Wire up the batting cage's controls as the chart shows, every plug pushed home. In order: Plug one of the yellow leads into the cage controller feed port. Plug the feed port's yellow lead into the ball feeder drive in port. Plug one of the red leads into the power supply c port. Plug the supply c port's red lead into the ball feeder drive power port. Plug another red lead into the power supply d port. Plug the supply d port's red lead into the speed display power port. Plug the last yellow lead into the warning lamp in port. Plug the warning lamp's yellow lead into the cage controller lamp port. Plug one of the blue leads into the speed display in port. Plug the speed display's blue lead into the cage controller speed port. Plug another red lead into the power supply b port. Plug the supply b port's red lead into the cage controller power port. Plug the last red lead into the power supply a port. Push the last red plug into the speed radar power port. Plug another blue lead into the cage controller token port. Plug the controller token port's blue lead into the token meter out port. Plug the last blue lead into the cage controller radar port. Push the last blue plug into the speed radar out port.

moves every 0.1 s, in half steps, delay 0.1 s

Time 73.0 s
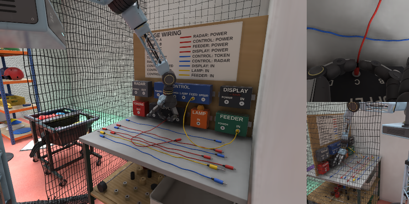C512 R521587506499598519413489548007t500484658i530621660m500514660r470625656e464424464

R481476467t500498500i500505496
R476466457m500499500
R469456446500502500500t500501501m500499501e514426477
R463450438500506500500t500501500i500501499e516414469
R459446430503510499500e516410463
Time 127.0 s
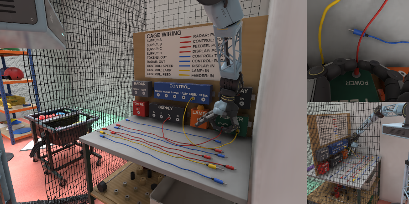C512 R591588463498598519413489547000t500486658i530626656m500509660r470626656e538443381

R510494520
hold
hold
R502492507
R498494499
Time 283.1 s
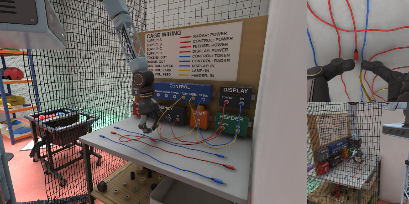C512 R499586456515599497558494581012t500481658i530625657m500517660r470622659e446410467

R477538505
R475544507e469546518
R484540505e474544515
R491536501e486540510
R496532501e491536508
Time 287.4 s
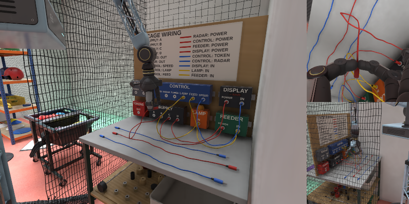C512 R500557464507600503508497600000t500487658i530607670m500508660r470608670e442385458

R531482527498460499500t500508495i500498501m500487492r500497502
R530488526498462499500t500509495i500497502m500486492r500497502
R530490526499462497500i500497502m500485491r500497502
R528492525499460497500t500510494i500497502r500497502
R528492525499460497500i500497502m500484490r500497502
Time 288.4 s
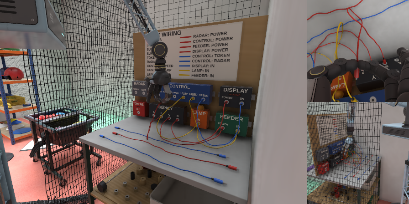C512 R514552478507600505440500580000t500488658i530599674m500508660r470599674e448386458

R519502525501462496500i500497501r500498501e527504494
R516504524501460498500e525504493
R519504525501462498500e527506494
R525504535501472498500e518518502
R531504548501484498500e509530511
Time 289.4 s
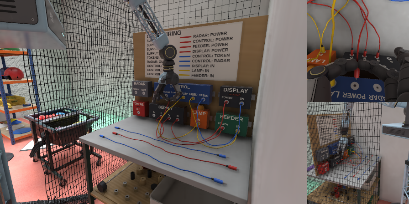C512 R526554496507599508412503548000t500488658i530594677m500508661r470594676e455394459

hold
Ri500507496r500507497
Ri500512494r500512494
Ri500512494r500512494
Ri500511493r500511493
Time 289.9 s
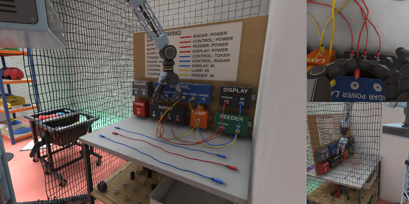C512 R526554496507599508413503548000t500488658i530600674m500508661r470600674e455394459

Ri500511493r500511493
Ri500511493r500511493
Ri500511492r500511492
Ri500508493r500508493
hold
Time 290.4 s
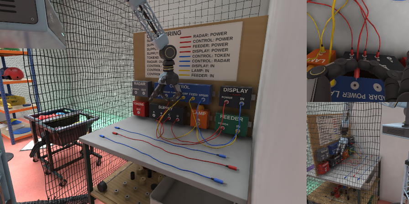C512 R526554496507599508413503548000t500488658i530618663m500508661r470618663e455394459

hold
R510494509
R517490518498498499500
R517494518
R511502512
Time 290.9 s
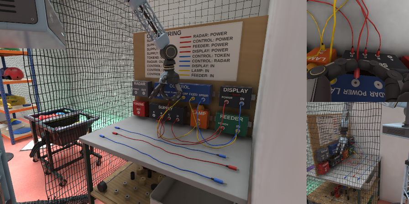C512 R527553498507599508412503548000t500488658i530623658m500508661r470623658e455395460

R508504509
R506504506
R503498505
R499490504
R499484504
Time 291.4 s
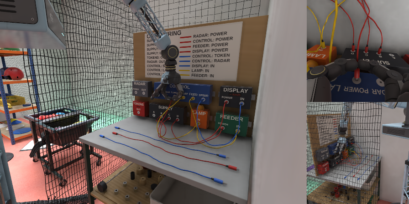C512 R529553500507599507412503548000t500488658i530623658m500508661r470623658e455398461

R501482504
R500484506
R501486509e504490495
R505488510e506494495
R509492511e504500499
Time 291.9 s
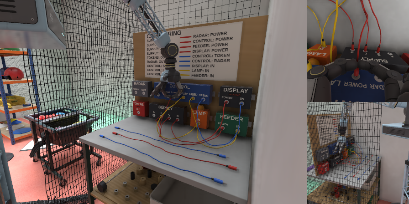C512 R528550501507599507412503548000t500487659i530623658m500508661r470623658e454396460

R507494511i500503497r500503498e500502500
hold
Rr500502498
Ri500501500
hold
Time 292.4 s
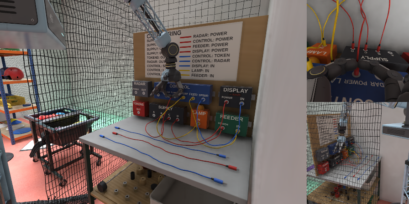C512 R529550502507599507412503548000t500487659i530626655m500509661r470626656e454396460

hold
R505496510
R507496513
R508496515
R509496518
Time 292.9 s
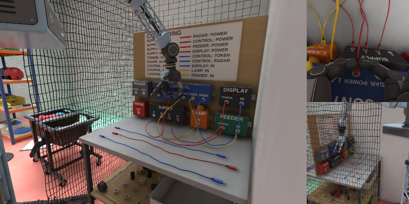C512 R529550502507600507412503548000t500487659i530626656m500509661r470626655e454397461

hold
Ri500500499
R505496510
R501496503i500501499
R499498502i500501500
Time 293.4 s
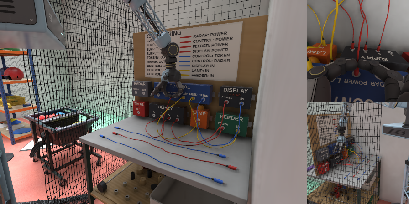C512 R529550502507600507412503548000t500487659i530625656m500509661r470626655e454397461

hold
hold
R500498500t500500499i500498502m500503499r500499502
R497498495t500496499m500507499
R492494487t500493499i500499501m500510499
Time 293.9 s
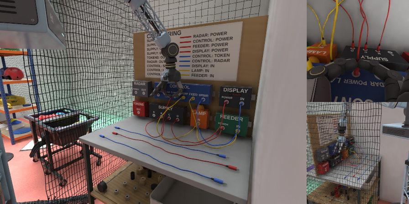C512 R529550502508599507412503548000t500487659i530626656m500509661r470626655e454396460

R484488476
R477476466t500497500m500503500
R472466456
R469454444501506498500m500499500
R470452430499512496500
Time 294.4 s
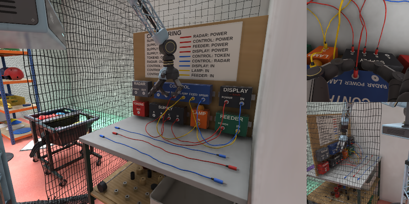C512 R525546495508599508412503548014t500481658i530625657m500518660r470624658e452388457

R487466416500518494500
R511484405500524492500e508458473
R540508399500528492500e534480477
R554520402500530494500e553496479
R562526404502532494500e569504474
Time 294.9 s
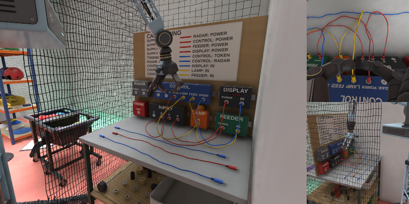C512 R527540471516598507424508564013t500481658i530625657m500517660r470623658e455375449

R564524405503532497500e583500463
R563522400504532499500e593498452
R565516399508534500500e599494439
R563512398510536503500e590498440
R565506401511536504500e585498437
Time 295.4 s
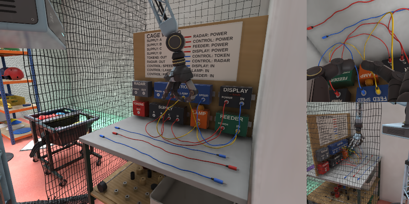C512 R543545446519598506446506584013t500481658i530625657m500517660r470623658e479374436

R562504402513538504500e584496428
R562502402513538504500
R562500402513538504500
R561498406511538504500
R559498407510538503500
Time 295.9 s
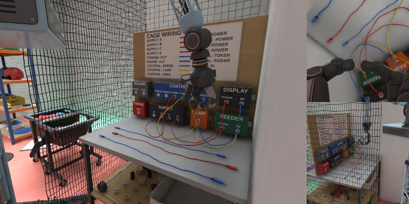C512 R559546421518598510478494597013t500481658i530625657m500517660r470623658e497374419

R559502407508538502500
R557516411506540502500
R552536422503540503500
R537564442501540504500
R523584467499540504500
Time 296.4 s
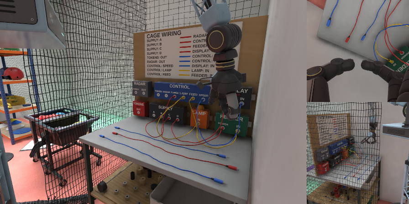C512 R573549401519598509509489599013t500481658i530625657m500517660r470623658e507380413

R509596484497540503500e533586523
R502598494494540505500e521590534
R499592502494538505500
R499586504494532505500
R499572502497520501500
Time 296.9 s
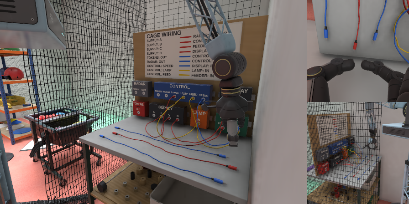C512 R576575396516599500547493588013t500481658i530625657m500517660r470623658e514408422

R500560500
R501534498
hold
R499498502500500500500
hold
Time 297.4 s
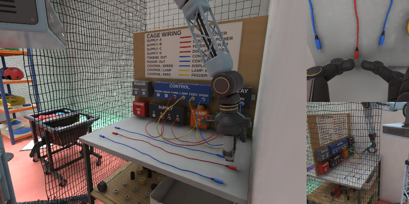C512 R575585396515599498552494585013t500481658i530625657m500517660r470623658e516415422

hold
R496522507t500499500m500501500
R492542512501502498500
R491552510500504500500
R494544505t500499500
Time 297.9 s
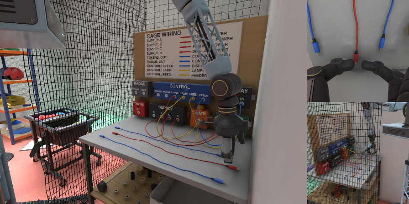C512 R575589397515599498553494585014t500480658i530625657m500518660r470623658e516418422

R497538503
R497534501501500498500
R500520500
hold
hold
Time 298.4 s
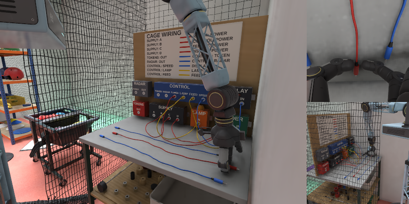C512 R574598398515599497554494584014t500480657i530625657m500518660r470623658e518425422

hold
Rt500502501m500497500
Rt500504501m500495500
hold
Rt500504501m500495500
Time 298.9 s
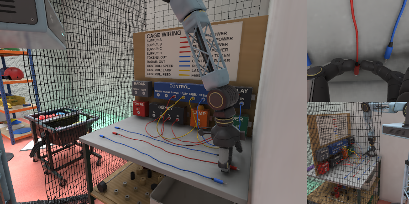C512 R574598398515599497554494584009t500483657i530625657m500515660r470623658e518425422

Rt500503501m500495500
Rt500498501m500499500
Rt500503498i500498502m500493496r500499500
Rt500508496i500495505m500486492r500496503
Rt500511494i500491508m500482489r500493506
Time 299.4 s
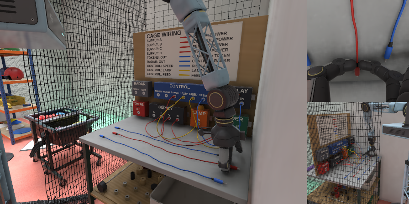C512 R574599398515599497554494584002t500485657i530624658m500510659r470621660e518425422

Rt500511494i500492507r500494505
R495492503t500509495i500492506m500488493r500495504
R485472508t500507497i500494505m500491496
R473452512t500504499i500498502m500494498r500499501
R466442514t500503499i500503498m500497499r500502498
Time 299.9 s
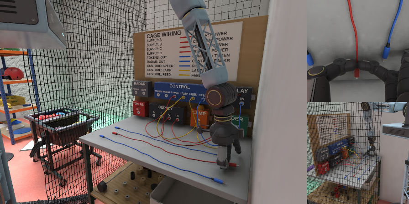C512 R571594399516599498554493584000t500487657i530611668m500508659r470612668e517420422

R460442513500496500500i500503497m500496498r500503498
R455444511499488502500t500503499m500495498
R443444507499480502500t500504498m500494497
R427442504499476502500m500493496e455444530
R413442502499472502500t500505498i500506496m500492496r500502498e432450556
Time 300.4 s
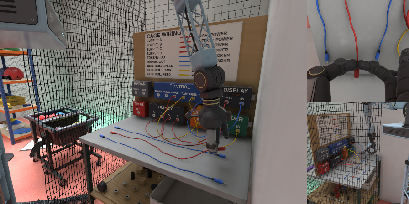C512 R558579401515599499543494590000t500487657i530609670m500508660r470613667e509403426

R403446507497470501500t500506497m500492495e420460567
R399454514498470499500m500491495
R397462526498470499500m500490494
R398476537497468501500t500507496i500501499m500489493r500504497
R399488548497468501500e403498568
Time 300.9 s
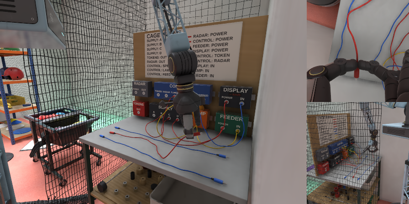C512 R532567406516599503517495598000t500487658i530614666m500508660r470610669e486396444

R402496553497470501500t500508496m500488493r500504497e397506568
R402498557497470501500i500501499m500487492r500503498e395508561
R404500560498468499500i500501500r500501499
R404502558500468500500t500505497i500499500m500491495r500499500
R404502560500470500500i500499501r500498501
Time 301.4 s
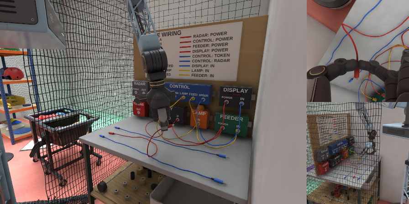C512 R510566419515599505492496600000t500487658i530610669m500508660r470611668e464397457

R406502560498470499500i500495503r500494504e391500535
R410502566497470501500i500494504r500492504e390500528
R421506578499468502500i500496502r500494503e404498520
R438512590500468500500i500497502r500496502
R459516598500470500500i500498501r500494503
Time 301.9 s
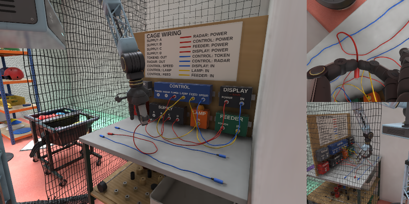C512 R487567437513599508465497593000t500487658i530604672m500508660r470602673e436398465

R478518604500470500500i500497501
R495522608500468500500t500506497i500499500m500490495
R508524609501468498500t500507496i500498501m500488493r500497501e510508503
R512524609501470498500t500508495i500496502m500487492e520514502
R512524609500470500500t500510494m500485490e534514500
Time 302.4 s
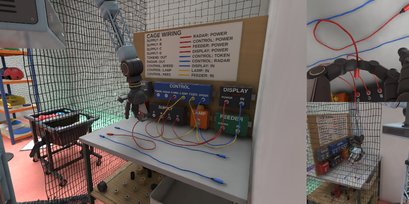C512 R484573464511599510440499580000t500487658i530601674m500508660r470595676e431397466

R514524607500470500500m500483489e549514497
R515528605501468498500t500512493i500498501m500481488e553520498
R514534603501468498500i500498501e527540508
R510542602501468498500e489564522
R507552599500470500500
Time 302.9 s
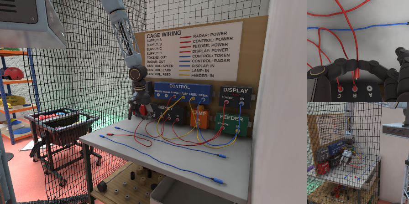C512 R487581492509599512421500561000t500488658i530597676m500508660r470595676e442403466

R507552590501474498500
R515542578
R521526565503494499500
R525510554
R523502539
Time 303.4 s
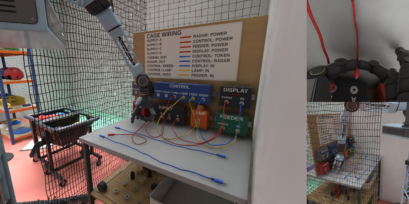C512 R490592513508599513412501548000t500488658i530596676m500508660r470595676e433423472

Rt500510494i500499500m500485490r500499500
R503498505t500506496i500498500m500490494r500498501
Rt500506497r500499500
Ri500499500
Ri500511494r500512494
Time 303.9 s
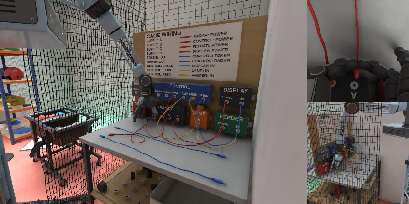C512 R492592516508599514412500548000t500488658i530594676m500508661r470593677e432427473

Rr500512494
Ri500511494r500511494
Ri500511493r500511493
Ri500511493r500511493
Ri500511493r500511493
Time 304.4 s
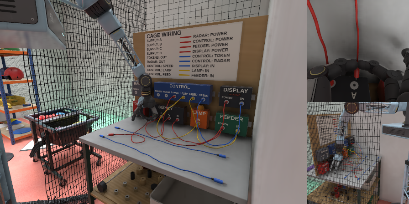C512 R492592516508599514412500548000t500488658i530609668m500508661r470609668e432427473

Ri500509494r500510493
Ri500507494r500508493
hold
hold
R507498504495500494500
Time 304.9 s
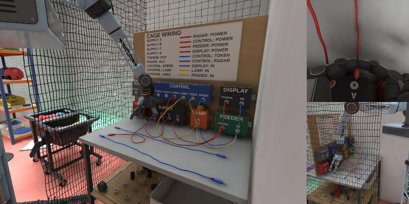C512 R492592516508599514412500548000t500488658i530621659m500508661r470622658e432427473

R512496510493500489500
R512496514490500484500
R512496514490500484500
R511498512495500490500
R510502509
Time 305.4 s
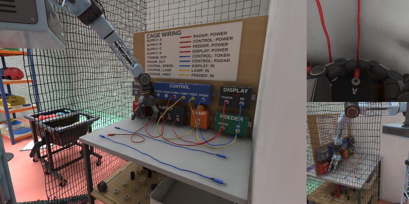C512 R495591519517598507413512548000t500488658i530622658m500508661r470623658e421434474

R508504507
R505504506
R501496504
R501488504
R498482506
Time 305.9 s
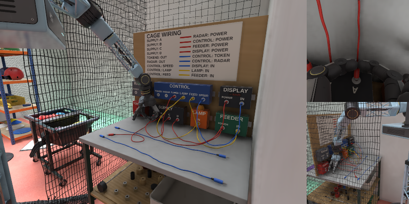C512 R496591520518598507413513548000t500488658i530622658m500508661r470623658e419436474

R498480506
R500480508
R503484509
R505488512i500500501r500499501
R506492514
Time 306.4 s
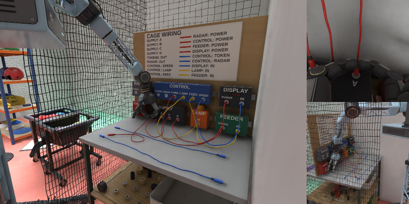C512 R496588521518598507413513548000t500487659i530622658m500509661r470623658e418434474

Rt500505497i500501500
Ri500504497
hold
hold
R505496510
R507496513
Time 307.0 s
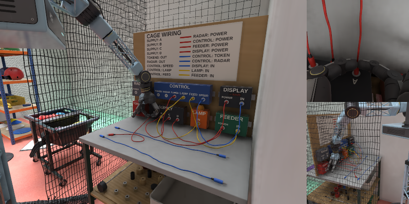C512 R496587522518598507413513548000t500487659i530626656m500509661r470622659e418435474

R509496518
R510496520
hold
R509496518
R505496512
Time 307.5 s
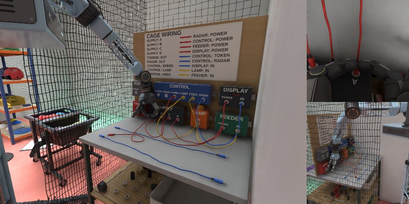C512 R496587522518598507413512548000t500487659i530626656m500509661r470622659e418435474

R501498504t500503498
R501498503
hold
hold
R500498500t500500499i500499501m500504499r500501500
R497498495t500496498m500509499
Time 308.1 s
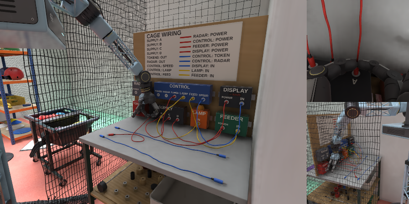C512 R496587522518598507413513548000t500486659i530626656m500508661r470622658e418434474

R492494487t500494498m500511499r500502499
R484488478m500507500
R476478469t500497500m500502500r500501499
R472468462t500499501
R471464457500494500500t500500501e503428490
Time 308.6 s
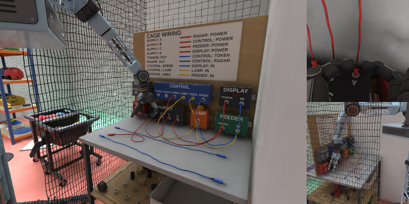C512 R493585518518598508413513548014t500481657i530625657m500518660r470624657e416429474

R471466457499484502500m500499500e521424488
R478472464501476504500
R480478471501472504500
R481484475501470504500
R479486474501468504500
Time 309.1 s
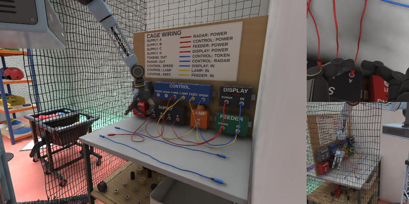C512 R486577508515598512406511531013t500481658i530625657m500517660r470624657e427408470

R477488472500466506500
R475488471500464506500
R471492472500464506500
R469492471500462506500
R469496471498460506500
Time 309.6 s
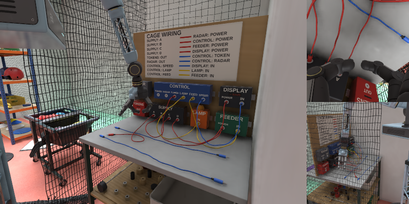C512 R479574501507599515400507501013t500481658i530625657m500517660r470624657e447396462

R469498471498460506500
R465502470498462506500
R467502473501462504500e565492472
R469502471499462504500e551494478
R469502471498462506500e532494485
